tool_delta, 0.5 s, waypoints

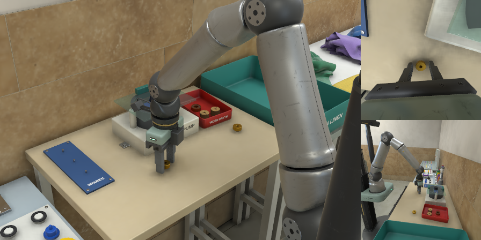R -29 695 932, 0 100 0, 48 0 88, 42. Camera 710, 1 52 86, 100 -1 0

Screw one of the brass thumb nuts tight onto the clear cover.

R500500500500500500458
